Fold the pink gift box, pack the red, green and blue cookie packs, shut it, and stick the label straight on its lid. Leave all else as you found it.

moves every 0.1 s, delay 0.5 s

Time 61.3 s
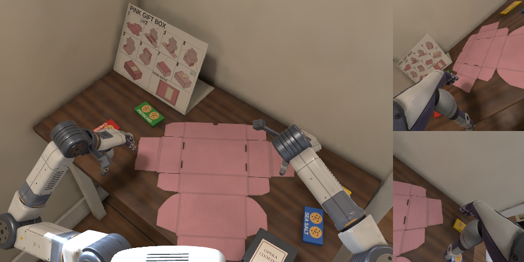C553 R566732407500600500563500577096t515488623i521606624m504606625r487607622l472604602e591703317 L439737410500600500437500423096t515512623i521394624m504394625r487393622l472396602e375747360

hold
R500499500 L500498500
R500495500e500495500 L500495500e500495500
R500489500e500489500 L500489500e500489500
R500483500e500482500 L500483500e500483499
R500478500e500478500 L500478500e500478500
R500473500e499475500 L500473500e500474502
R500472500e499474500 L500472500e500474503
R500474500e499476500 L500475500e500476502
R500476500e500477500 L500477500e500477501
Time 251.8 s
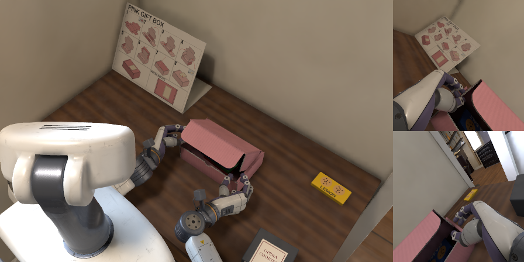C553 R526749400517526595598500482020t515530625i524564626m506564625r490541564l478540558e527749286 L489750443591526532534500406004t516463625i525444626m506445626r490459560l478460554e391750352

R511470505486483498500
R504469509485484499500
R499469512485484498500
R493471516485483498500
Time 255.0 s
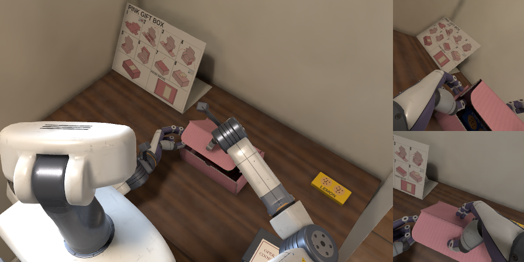C553 R512736426461591517562512578063t515508625i524586626m506586625r490540566l479539560e557707328 L485750439591526532533499406019t516470625i524436625m506436626r490459564l478460558e386748349

L509495528503512517500t500499500i500502500m500501500r499500500l499500500
Rm499497500 L512496526502514516500t500501500l500500501
Rt499501499m499497500 L515497525502515516500r500500501l500500501
L517498523502516515500t500501500
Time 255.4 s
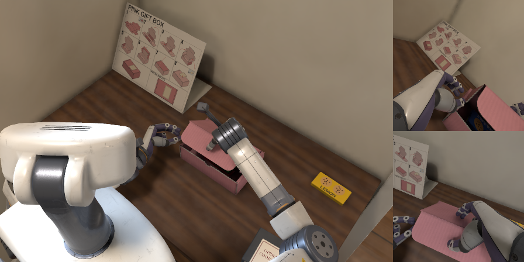C553 R512736426461591517562512578063t515508625i524586626m506586625r490540566l479539560e557707328 L480748443590533529529504404009t515465625i524441625m506442626r490460566l479461559e377744359

L518498522502516514500
L519499521502517512500
L519498521502518511500
Rt500501501 L518499520502519510500
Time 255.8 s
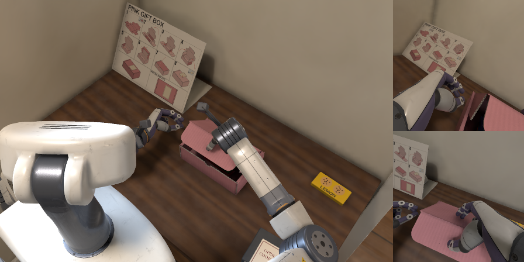C553 R512736426462591517562512577063t515507625i524586626m506586625r490540566l479539560e557707328 L483747453584552518512513402004t515462624i524443625m506443625r490460566l478461559e370733387

L517499520502519510500
L517499519502520509500
Rm500497499 L518499517502520508500
L520499514502520507500
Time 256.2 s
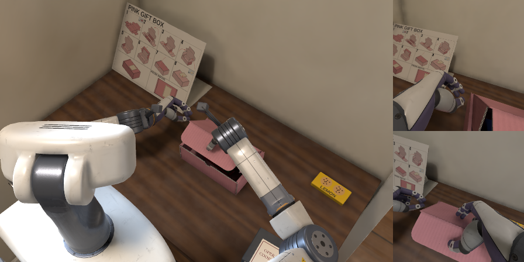C553 R512736426462591517562512578063t514508624i524586626m506586626r490540566l479539560e557707328 L489747461575566502489516402005t515463624i524443625m506443625r490460566l478461560e372718408

L521500511503520506500
Rt501501500 L522500507503520505500
L522501501503521505500
L522501496504521505500
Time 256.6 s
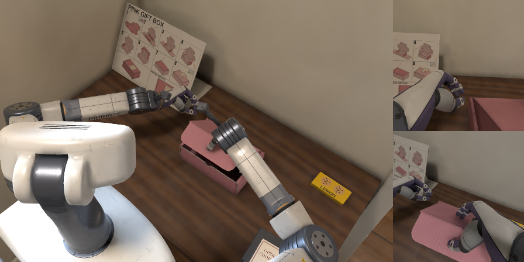C553 R512736426462591517562512578063t514508624i524586626m506586626r490540566l479539560e557707328 L495747468564576487462515409005t515463624i524443625m506443625r490460566l478461560e378704423

L521502493505521504500
L519502491505521503500
L517502490505521503500
Rm499497500 L516502490505521503500
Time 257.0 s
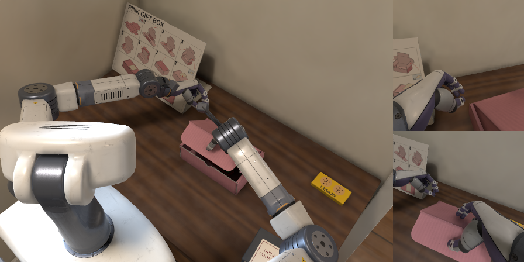C553 R513736426461591517562512577062t515508625i524586626m506586625r490540566l479539560e557707328 L502747473552581474439514422005t515463624i524443625m506443625r490460566l478461560e389698431

L516502490506520503500
L516502490506520502500
L515503489506520502500
L515502490507520502500
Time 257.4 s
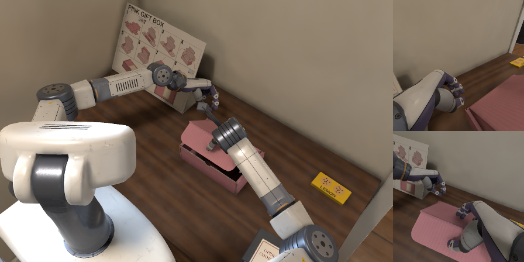C553 R513736426461591517562512578062t515508625i524586626m506586625r490540566l479539560e557707328 L510748470539586466419513442005t515463624i524443625m506443625r490460566l478461560e401701433

Rm500497501 L514502489507520502500
L514502490508520501500
L513504489507520501500
Rm500498500 L513504490508520501500
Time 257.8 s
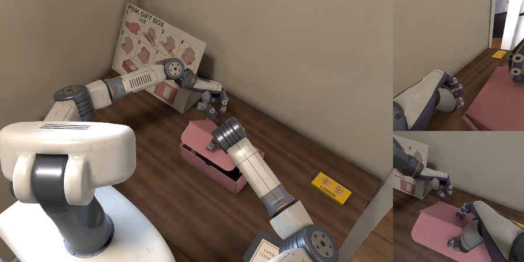C553 R512736426461591517562512578062t515508625i524586626m506585625r490540566l479539560e557707328 L515749466526589464407513467005t515463624i524443625m506443625r490460566l479461560e412703433

Rt499500500 L512505490508520501500
L511505490509520501500
L510507489509519500500
L511511486507515500500
